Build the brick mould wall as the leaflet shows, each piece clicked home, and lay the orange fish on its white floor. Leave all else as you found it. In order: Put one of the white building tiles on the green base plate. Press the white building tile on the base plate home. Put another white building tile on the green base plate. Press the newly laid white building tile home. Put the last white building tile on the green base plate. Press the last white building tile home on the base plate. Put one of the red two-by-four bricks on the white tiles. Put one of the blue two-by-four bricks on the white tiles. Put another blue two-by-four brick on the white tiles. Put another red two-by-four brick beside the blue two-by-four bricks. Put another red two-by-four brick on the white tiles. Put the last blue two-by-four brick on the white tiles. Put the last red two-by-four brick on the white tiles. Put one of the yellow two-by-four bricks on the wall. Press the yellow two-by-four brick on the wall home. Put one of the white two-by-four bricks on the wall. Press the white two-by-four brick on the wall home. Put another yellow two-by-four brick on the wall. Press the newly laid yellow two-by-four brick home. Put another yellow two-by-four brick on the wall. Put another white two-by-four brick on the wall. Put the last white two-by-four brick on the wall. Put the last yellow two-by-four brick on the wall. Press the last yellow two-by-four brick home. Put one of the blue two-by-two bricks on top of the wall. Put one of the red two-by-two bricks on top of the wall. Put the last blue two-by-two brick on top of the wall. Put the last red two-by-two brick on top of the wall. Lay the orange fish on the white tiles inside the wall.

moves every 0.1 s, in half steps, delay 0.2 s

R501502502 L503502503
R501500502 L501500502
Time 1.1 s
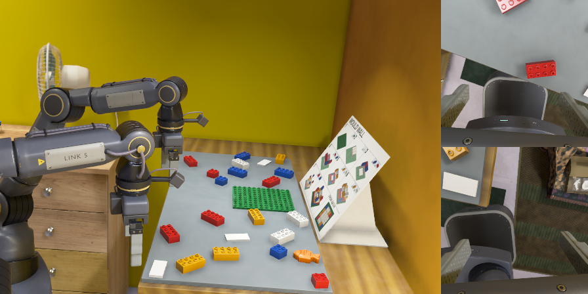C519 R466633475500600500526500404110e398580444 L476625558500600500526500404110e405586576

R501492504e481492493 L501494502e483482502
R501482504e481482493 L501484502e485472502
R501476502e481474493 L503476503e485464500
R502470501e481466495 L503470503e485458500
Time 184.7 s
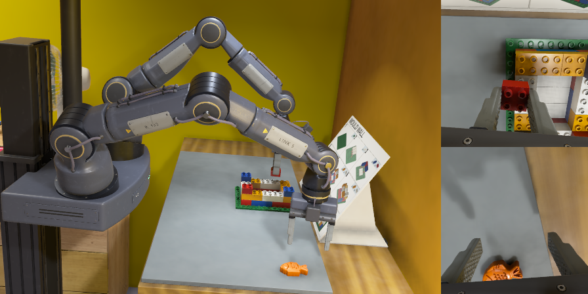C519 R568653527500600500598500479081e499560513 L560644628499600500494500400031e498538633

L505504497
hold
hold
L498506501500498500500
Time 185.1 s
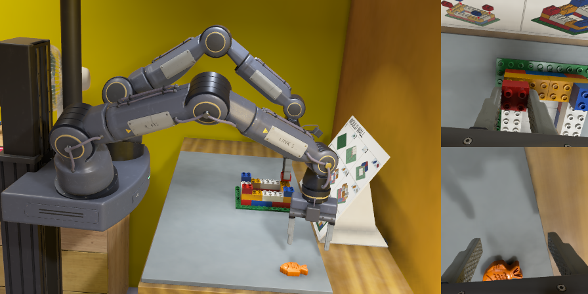C519 R568653527500600500598500479081e499560513 L565646624500600500498500400031e501542631

L498510501
L498510501
L498508499
L498510499
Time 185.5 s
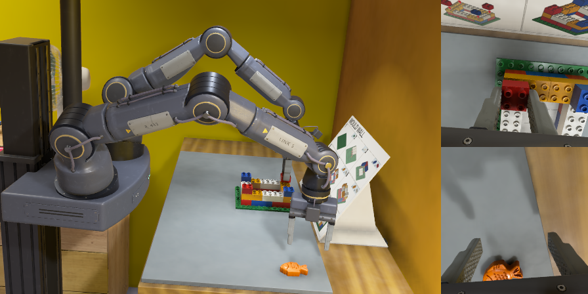C519 R568653527500600500598500479081e499560513 L565647624500600500499500400031e501543631

L498510499
L498512501
L498516501
L498518501
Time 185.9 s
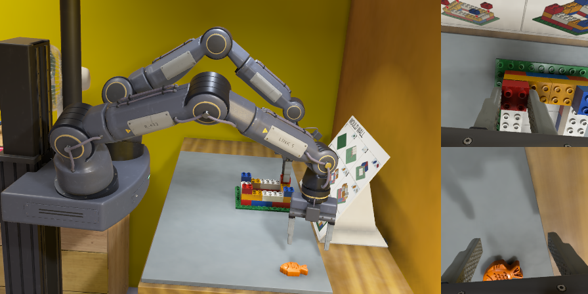C519 R568653527500600500598500479081e499560513 L565648624500600500499500400031e502544630

L498518501
hold
hold
L498510501
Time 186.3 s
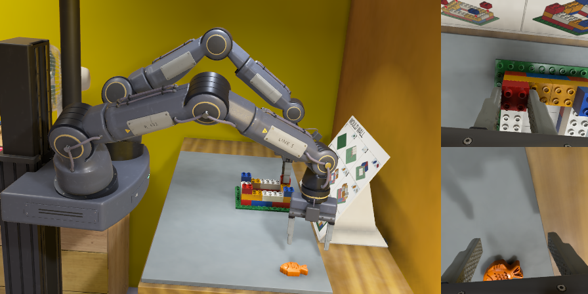C519 R568653527500600500598500479081e499560513 L565649624500600500499500400031e502544630

L498502501500500500510
hold
L498500501
hold
hold
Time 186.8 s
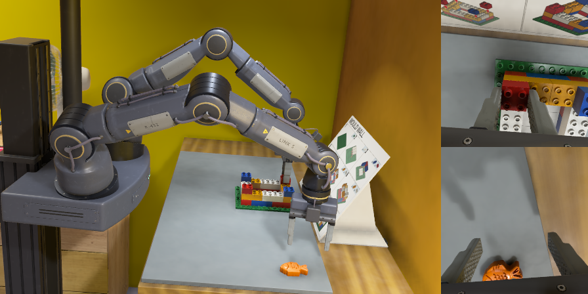C519 R568653527500600500598500479081e499560513 L565649624500600500499500400031e502544630

hold
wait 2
R495482495
R495460488
R493438481
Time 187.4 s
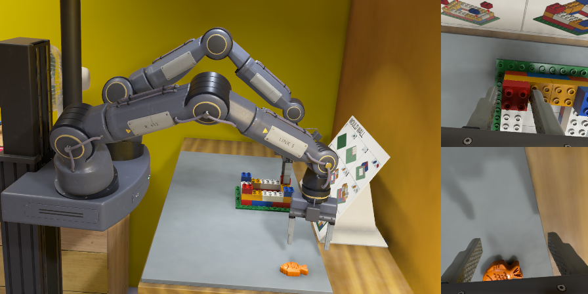C519 R568653527500600500598500479081e499560513 L565649625500600500499500400041e502544631

R492426477
R493420473
R492424475
R493436479
